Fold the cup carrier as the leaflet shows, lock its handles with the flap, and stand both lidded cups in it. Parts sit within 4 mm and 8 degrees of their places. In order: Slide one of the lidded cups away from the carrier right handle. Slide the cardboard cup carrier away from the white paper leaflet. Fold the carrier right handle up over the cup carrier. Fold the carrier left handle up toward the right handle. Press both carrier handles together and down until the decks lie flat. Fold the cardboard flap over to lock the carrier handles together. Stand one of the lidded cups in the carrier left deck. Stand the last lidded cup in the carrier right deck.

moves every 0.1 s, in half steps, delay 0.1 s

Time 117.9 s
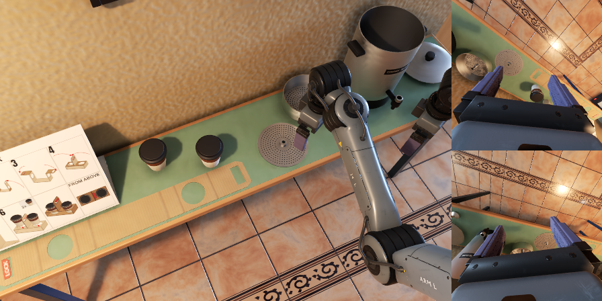C562 R623727376500600500435500424094e702687335 L554721378500600500435500424094e577687293

hold
hold
hold
hold
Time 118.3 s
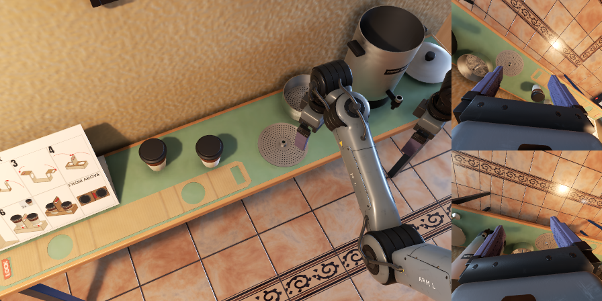C562 R623727376500600500435500424094e702688334 L554721378500600500435500424094e577687293

R488500503501494503500 L492502503501502503500
R473498505504488506500 L482502505502506505500
R456496511508480510500 L471504506504510511500
R441496515510472511500 L461506509505512513500
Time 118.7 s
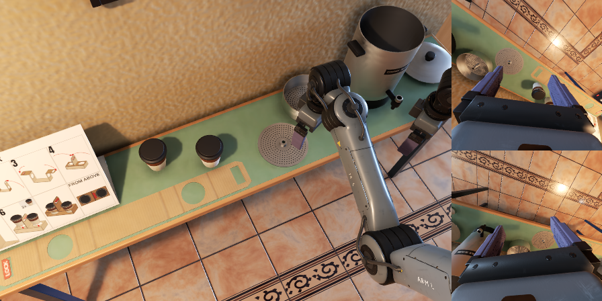C562 R618726378496600503442500418094e700689336 L551722379496600502432498427094e575686292

R432494515512468512500 L455506512507512514500
R429492516513468515500 L454504514506514516500
R432492515513468515500 L457504511506514516500
R431488511512468512500 L456502511506514516500
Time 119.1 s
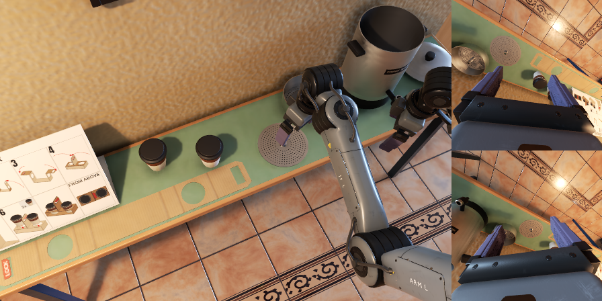C562 R604725381486598510461503408094e694691341 L542723382486599507426494434094e571686292

R431486511514468513500 L454502510504516515500
R432486509514468513500 L456500511505516513500
R435484508515468511500 L456500511505514513500
R433482507517468512500 L456500511504516515500
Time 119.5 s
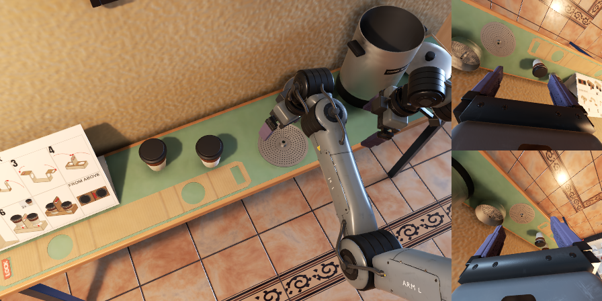C562 R587721383473595516488513402094e685694349 L531723384475596513419487443094e564685290

R436482506517468512500 L456500511504516515500
R438482505517468510500 L456498511504516515500
R439480503517468510500 L456496509502516514500
R439478503517468510500 L456496509502516514500
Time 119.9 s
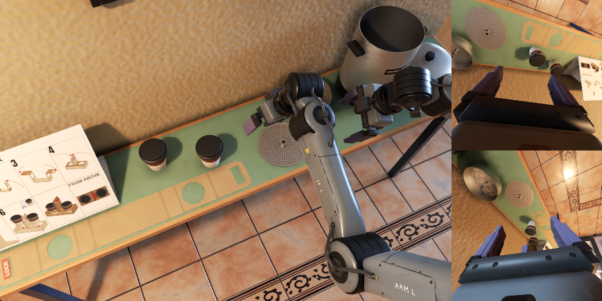C562 R573717385461590520511526404094e679695357 L521723387466592519414478454094e558683288

R440476501518470508500 L456496509502516514500
R441478500518470508500 L457496507502516514500
R443476500520470509500 L456492509503516512500
R444476499520470509500 L457494507503516512500
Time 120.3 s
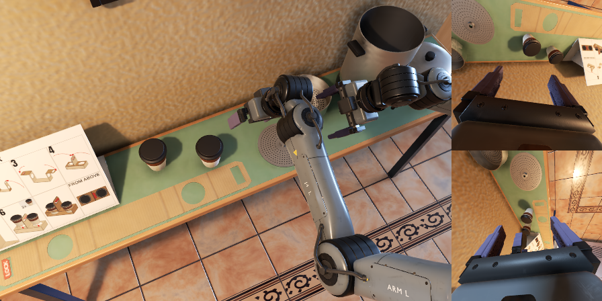C562 R561713385452585522528539412094e673694364 L512722388460588525412470463094e554682287

R445476499521470507500 L457494507502516514500
R447476496521470507500 L458492505501516513500
R449474497521470507500 L458490505501516513500
R451476497521470507500 L459492503501518513500
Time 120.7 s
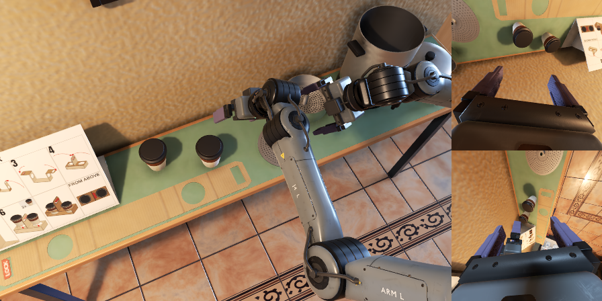C562 R547706385441577523546556431094e665691377 L501720390454583532412461475094e547679285

R451476493522470505500 L459492503501518513500
R452476494524472506500 L459492503501516513500
R453474496524472506500 L460490502501518513500
R456476495524472504500 L461488500501518513500
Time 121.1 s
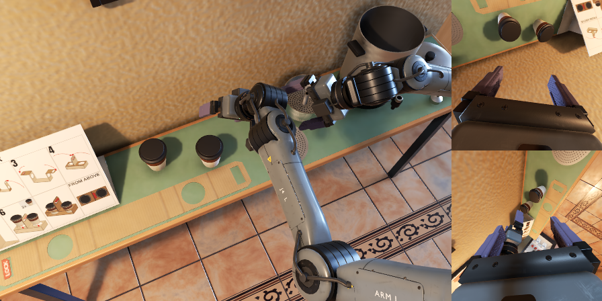C562 R538702384433571523555568451094e660687386 L493718391451578538413452485094e543677283

R456476491524472504500 L459488499499516513500
R459476494524472504500 L459490499499516513500
R460478497524472504500 L461488500499518513500
R460478495524472504500 L460488495499518513500
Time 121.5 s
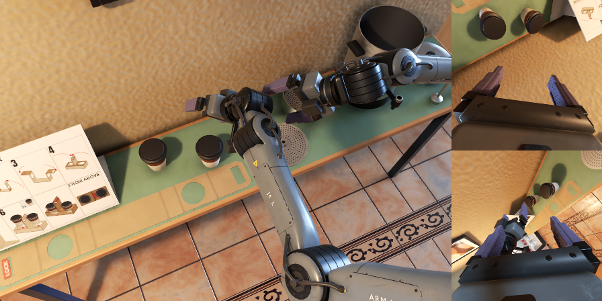C562 R527696383426564520561577482094e651679397 L483716391448573545418443499094e537673280

R463478494524474504500 L460486495499518513500
R465478495525474503500 L459486493499518513500
R466478498527474503500 L461486493499518513500
R467478496527474503500 L459486493497518512500
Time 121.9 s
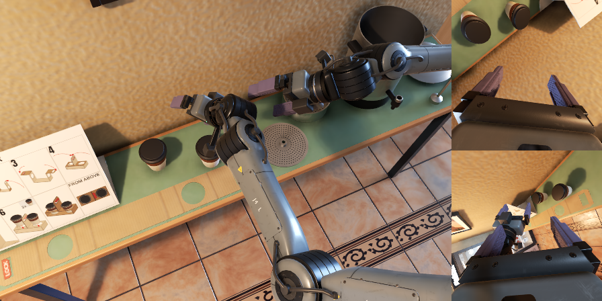C562 R520691382421559517561579507094e647674401 L475713390448569551424436509094e533671277

R468480499527476503500 L461484489497518512500
R468480499527476503500 L460484486498516510460
R470482499528476502500 L461484484498518510460
R471480502528476502500 L460482486497518512460
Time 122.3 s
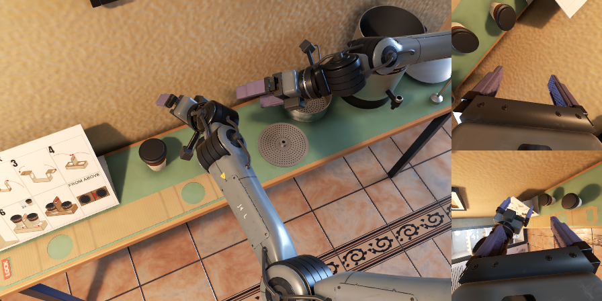C562 R511686382417554514554575538094e640666408 L465709387450565557433429522094e527666273

R472482503528476502500 L460482482497518512500
R474482504529476500500 L463482481497518512500
R475482506529476500500 L461482476497518512460
R475482506529476500500 L461480474498518510462
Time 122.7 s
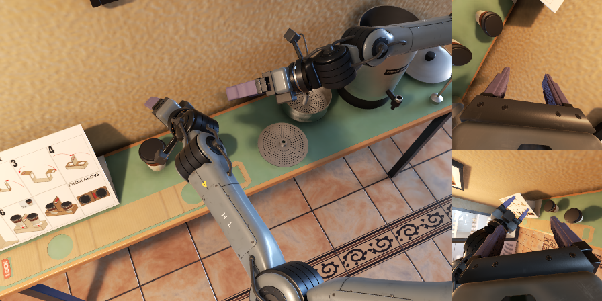C562 R506683383415551510546565560094e636661410 L458705384452562562442425531061e524663271

R478482510529478500500 L460476471496518509500
R478482510530478501500 L459476468496518509500
R478482514530478501500 L460474467498518510500
R479482517529478500500 L462474463498520510500
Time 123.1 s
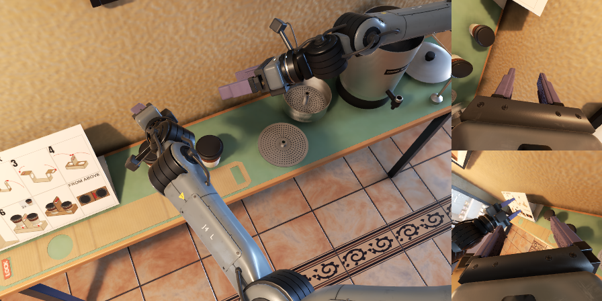C562 R500678386413549506532546583094e631651414 L448699376457560567455421542033e518656265

R483482519529478500500 L463474461496518509500
R484482521531480499500 L465472460496516509500
R485480524531480499500 L468472459499516508500
R485478524529480498500 L467470456499516508500
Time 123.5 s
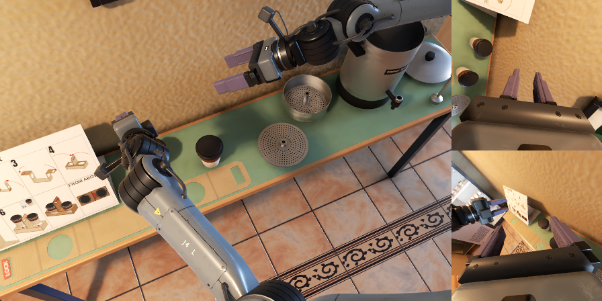C562 R496674390413549504518524595094e629643417 L439693367462559571467419549030e514650260

R485478528529480498500 L471472456499516506500
R487478529529480498500 L475472458499514506500
R491484525522486499500 L481478465498510504500
R495490515513492499500 L488486479499506502500
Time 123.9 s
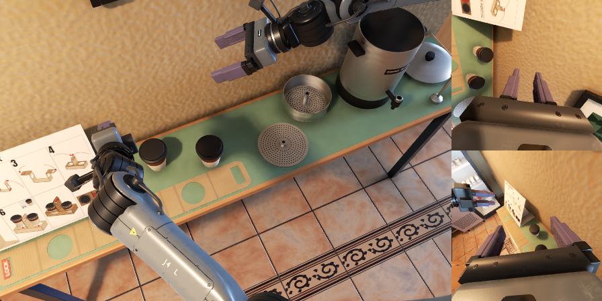C562 R494670396413550502505505600094e627637419 L434688359466557574476418552030e512646256

R498494505507496499500 L495494491
R499498502
hold
hold
hold
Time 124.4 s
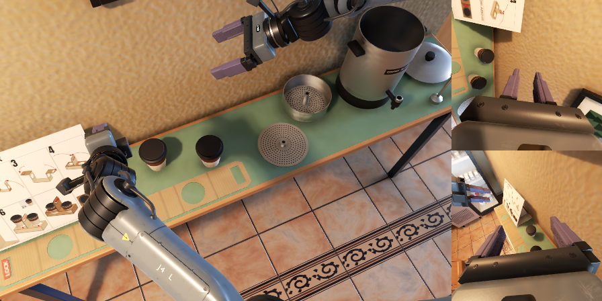C562 R493669397413550502502500600094e626635419 L433686357467557575477418553030e512644255

R500502500 L500504500
R500510500e501514498 L500510500e499508497
R500518500e501522498 L500518500e499516497
R501522498e500524500 L501522498e500522500
R500524500e500528500 L500526500e500528500
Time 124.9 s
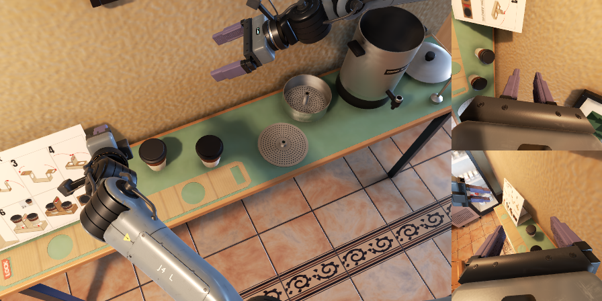C562 R493672397414550502502500600094e626639419 L433690357467558575477418553030e512647255

R500534500e500536500 L500534500e500534500
R500542500e500538500 L500540500e500538500
R500544500e500540500 L500544500e500540500
R500550500e503544499 L500550500e502544501
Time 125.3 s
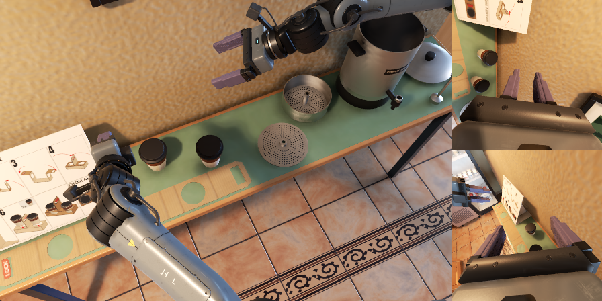C562 R493679397413550502502500600094e626645419 L433696357467558575477418553030e511653255

R502546501e502542501 L500544500e502542501
R500540500e500540500 L500540500e500540500
R499538502e500540500 L500538500e500540500
R500540500e500540500 L500540500e500540500
